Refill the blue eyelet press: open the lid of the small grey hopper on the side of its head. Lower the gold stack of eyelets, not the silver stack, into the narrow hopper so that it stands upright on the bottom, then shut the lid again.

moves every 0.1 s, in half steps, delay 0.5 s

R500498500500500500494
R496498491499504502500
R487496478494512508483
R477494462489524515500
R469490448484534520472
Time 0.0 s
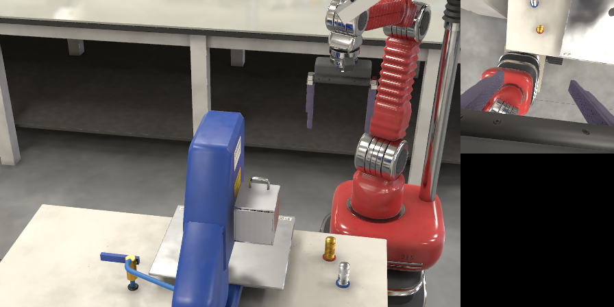C530 R566710633500600501402500518128

R463490439483538525500
R460488435483538525476
R461488437481538525500
R463488439481538525484
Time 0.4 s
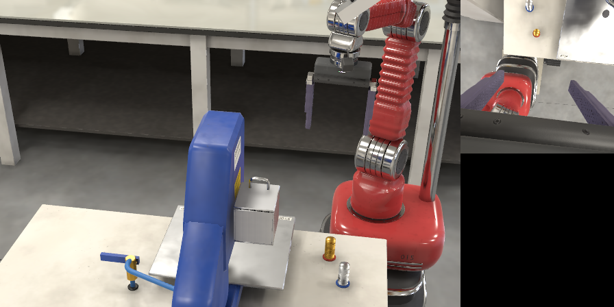C530 R564710630497600498403497524127

R464490443483536525500
R464490443483536523488
R462488445483536523500
R465486447483536523488
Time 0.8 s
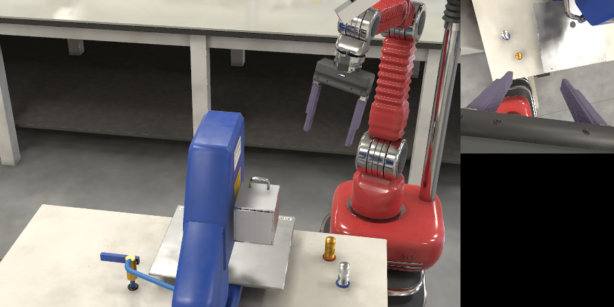C530 R556708617478597491415486550091

R465488447483536525500
R465488447483536525487
R465488447483536525500
R465486447483536525489
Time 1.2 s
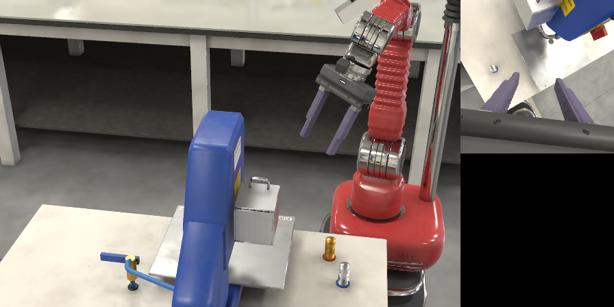C530 R549707605459590488435480573068

R462486445481538525500
R461486441481540525500
R461484441480542527500
R461484439480544529500
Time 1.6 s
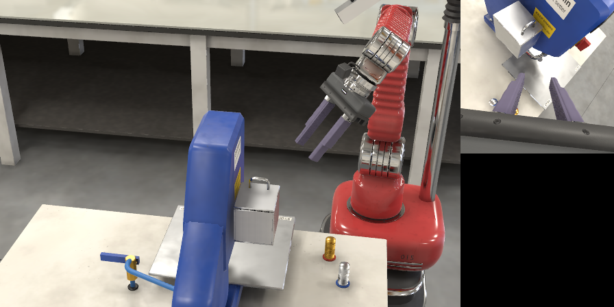C530 R541704594441580491460480589047

R465486447484538526500
R474490459488530519500
R485490479491518512500
R494496491
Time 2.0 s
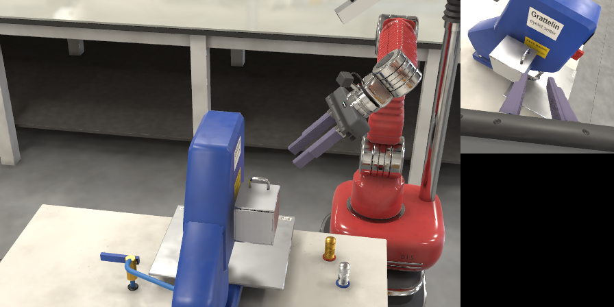C530 R534702582427568501490487599039

hold
R500498500500500502500
hold
hold
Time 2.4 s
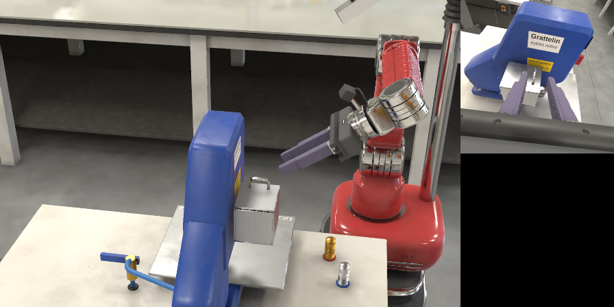C530 R527700572418556514516499599039

R491504504502500510500
R477516506506500523496
R466528506507500537500
R461532507509502545492
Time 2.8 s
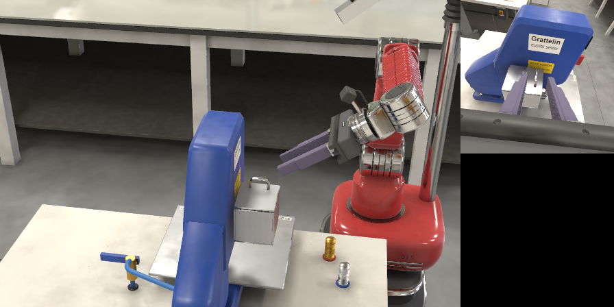C530 R527699571417554515517500598039

R458530506509500547500
R458526506509500547490
R467518508506500542500
R476510504505500532472
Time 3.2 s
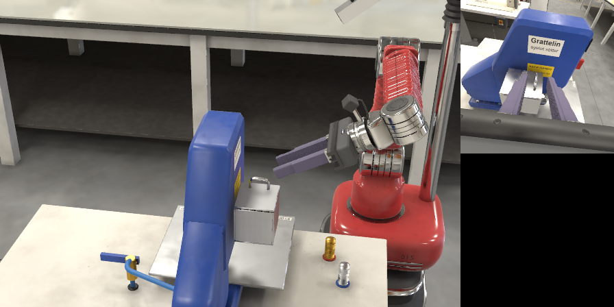C530 R524702572412545516518500598039

R486502503502500518500
R495500503502500508500
hold
R500498500
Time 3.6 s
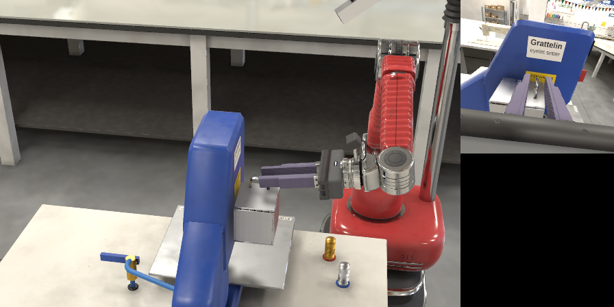C530 R515708573402512517518500598029

R500494498508500498500
R499484496519500495500
R498476492532500495500
R497472488539500493500
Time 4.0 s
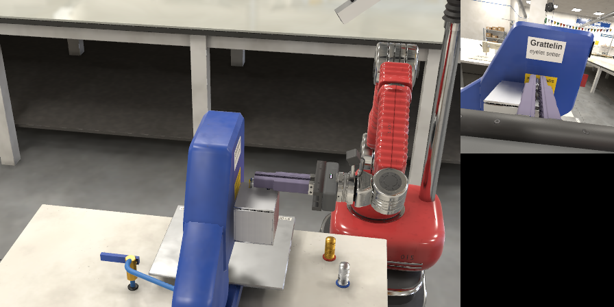C530 R513709573402500517517500598007

R497470486541500492500
R496470484543500492500
R496472482543500492500
R495474481543500492500
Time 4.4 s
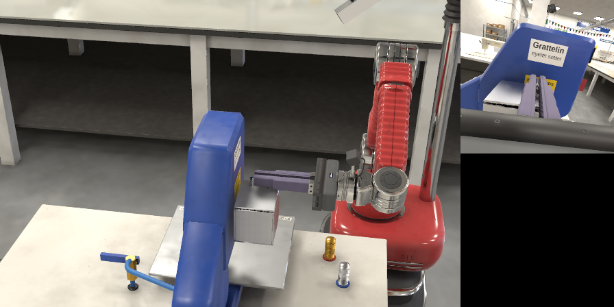C530 R513708573402500517517490598007

R495476479543500492500
R494478477543500492500
R494480475543500492500
R494482475543500492500
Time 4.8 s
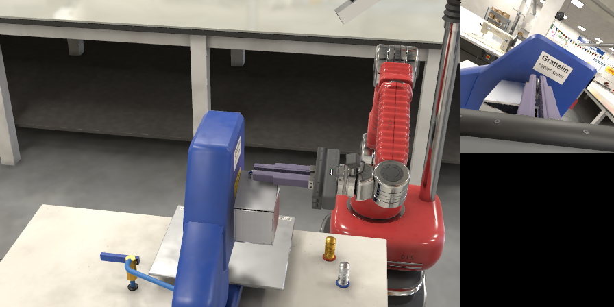C530 R512702569402500517516460590007

R494484473543500492500
R496486472545500491500
R495488470545500491500
R495490470545500491500
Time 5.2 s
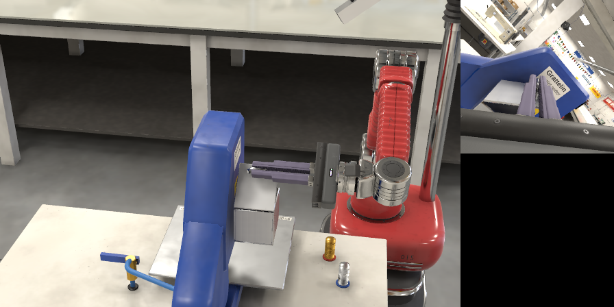C530 R511698564402500518513433573007

R495494468545500491500
R495496468545500491500
R495498468547498491500
R495502468547498491500
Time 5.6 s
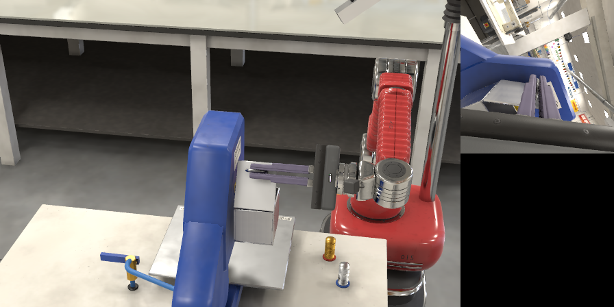C530 R510695558402500518508412547007

R496504472543498492500
R497504478535500494521
R497502486524500496500
hold
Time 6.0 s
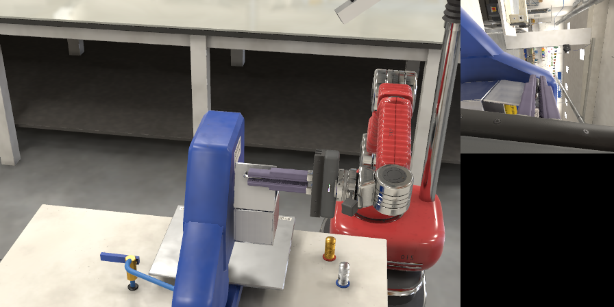C530 R509695551402500518503401516007

hold
hold
hold
hold
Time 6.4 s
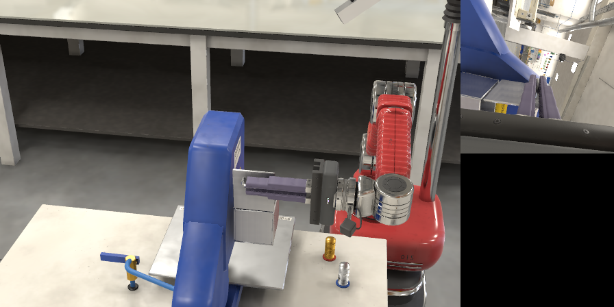C530 R508696546402500518498401488007

hold
hold
hold
hold
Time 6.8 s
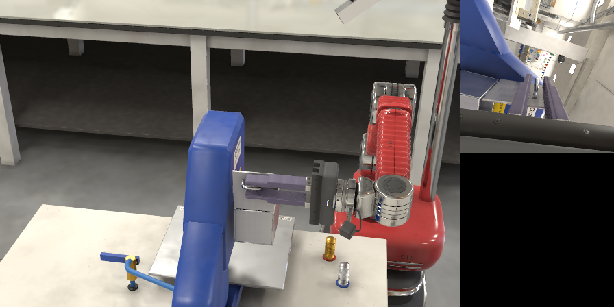C530 R508696545402500518498401485027

hold
R500496502
R500494502
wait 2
R506498501
R529498493
R559498488
R592500489500500498500
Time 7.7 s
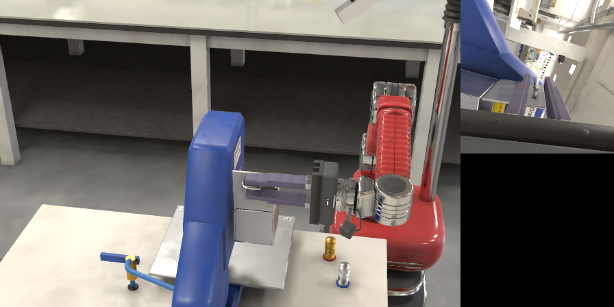C530 R508696546402500518498401485028

R611506500497502497503
R611518533485508487500
R594530568470516476505
R576542587459522466500
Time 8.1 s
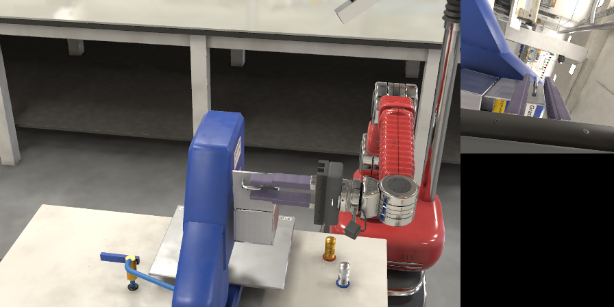C530 R512696545402500518498401485028

R563556586454524462508
R551566585452526460500
R543572584452526460500
R534578582452526460500
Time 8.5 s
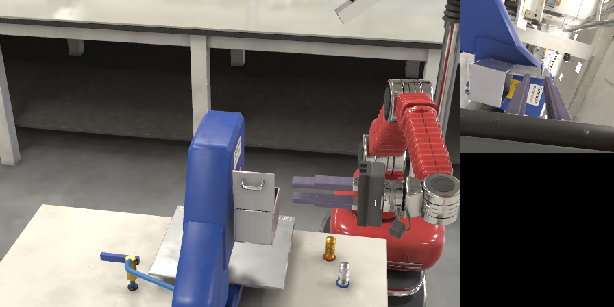C530 R533699548402507521491401493028

R531578581452526460505
R533578579451526458500
R532576577451526458503
R532574575453526460500
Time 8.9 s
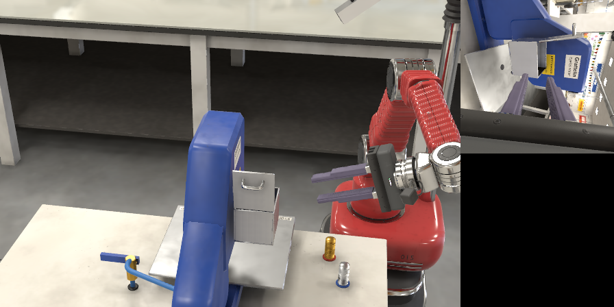C530 R546711565412539528468409527036

R532574573453524460500
R533572570452524460500
R532572566454524462504
R527582555459520465500
